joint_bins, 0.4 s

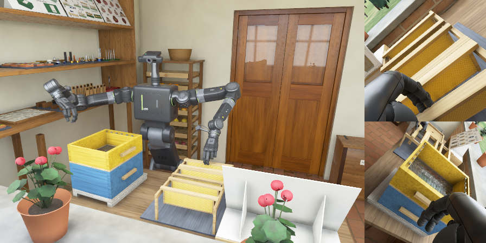R joints 75 52 -42 74 105 -105 -57, 477 -328 361, 0 0 -100, 9 100 0, 27, tips 15 25 124, 24 68 126, 6 68 126, -10 40 66, -21 39 60. L joints 39 108 -70 120 57 -22 41, 331 479 160, 5 1 -100, -100 -1 -5, 16, tips 14 -30 124, 23 -61 125, 7 -61 125, -10 -41 57, -21 -41 52. Torso joints 383. Base. Camera 1663 798 785, -91 -32 -27, -34 94 1

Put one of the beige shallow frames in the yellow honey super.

128 128 128 128 128 128 128 72 128 128 128 128 128 128 128 128 128 128 128 128 128 128 128 124 153 169 137 204 109 77 3 128 128 128 128 128 128 128 128 128 127 127 127 128 127 127 127 128 128 128
